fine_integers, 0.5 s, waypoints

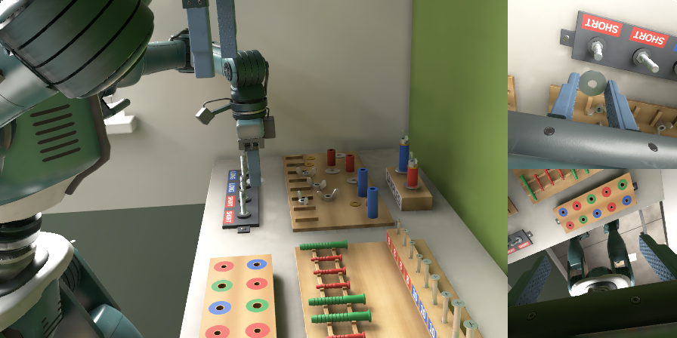R 349 -50 1229, 0 0 -100, 0 -100 0, 110. L 314 285 943, 1 0 -100, -17 98 0, 33. Base. Camera 512 -681 1333, -19 92 -36, 98 18 -7
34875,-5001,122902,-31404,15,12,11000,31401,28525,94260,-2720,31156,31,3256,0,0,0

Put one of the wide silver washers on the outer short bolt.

34898,-4994,122896,-31408,14,2,11000,30261,28406,93668,-2727,31219,23,2,3,0,0
